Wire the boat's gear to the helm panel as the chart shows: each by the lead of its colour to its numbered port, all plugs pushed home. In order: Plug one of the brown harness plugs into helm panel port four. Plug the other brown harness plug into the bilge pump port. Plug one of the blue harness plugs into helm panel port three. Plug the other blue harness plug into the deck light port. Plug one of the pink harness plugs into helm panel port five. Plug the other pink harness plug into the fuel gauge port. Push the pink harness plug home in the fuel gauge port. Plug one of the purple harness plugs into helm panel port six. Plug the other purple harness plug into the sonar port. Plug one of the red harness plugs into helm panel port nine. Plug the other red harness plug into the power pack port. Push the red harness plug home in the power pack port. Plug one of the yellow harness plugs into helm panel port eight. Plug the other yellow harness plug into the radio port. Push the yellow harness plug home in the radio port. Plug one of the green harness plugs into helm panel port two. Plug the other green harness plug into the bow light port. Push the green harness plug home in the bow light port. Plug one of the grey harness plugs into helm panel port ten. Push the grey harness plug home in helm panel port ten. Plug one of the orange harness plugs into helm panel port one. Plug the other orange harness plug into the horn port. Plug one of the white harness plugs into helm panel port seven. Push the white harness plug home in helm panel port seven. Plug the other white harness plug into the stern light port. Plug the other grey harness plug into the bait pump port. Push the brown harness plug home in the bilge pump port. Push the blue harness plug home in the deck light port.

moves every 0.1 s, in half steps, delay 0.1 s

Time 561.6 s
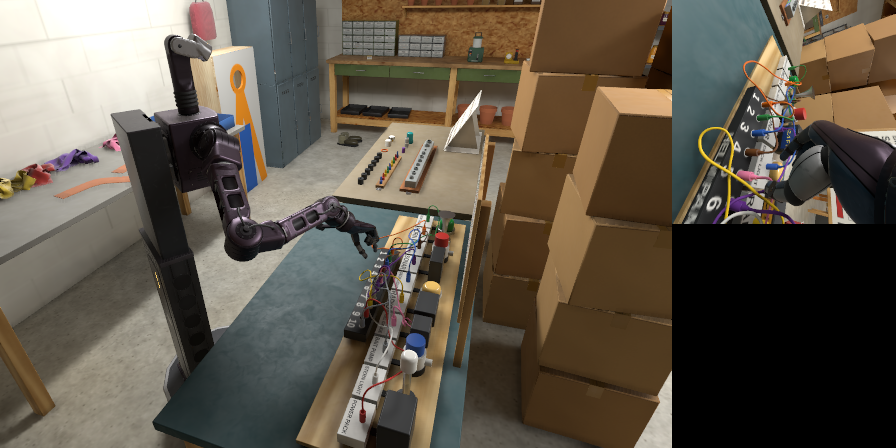C530 R528676511542581460570500571018t513518605i513561605m505536562r492534555l482533550e443636469

R555500502479478475500
R558506497479480475500
R569516493485484480500
R573530491490488486500
R563546491
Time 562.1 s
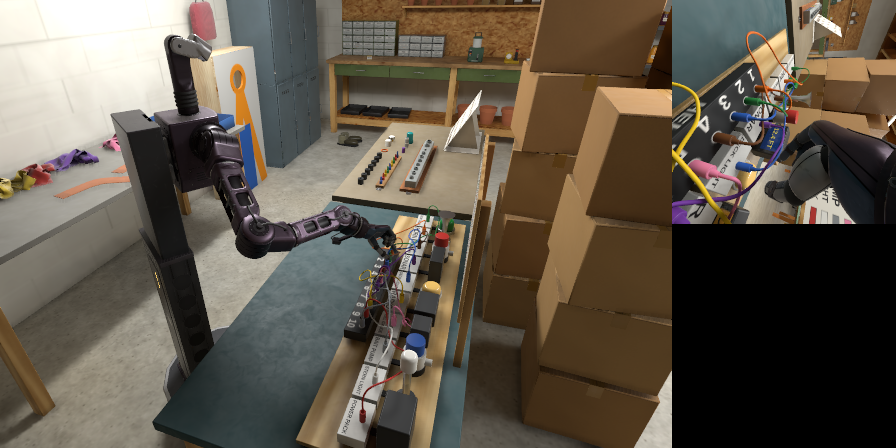C530 R545679510562565456558500581018t513518605i513561605m505536562r492534555l482533550e451637474

R542556493
R522554496
R510546497
R503526500
hold
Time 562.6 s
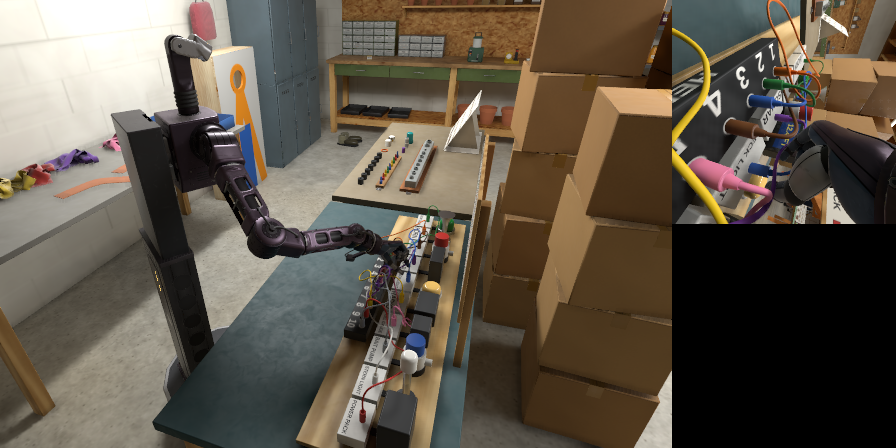C530 R552690508563565456557500582018t513518605i513561605m505536562r492534555l482533550e454642480

hold
R496500502
R499502502
R505510496498500499500
R513518492
R514520490
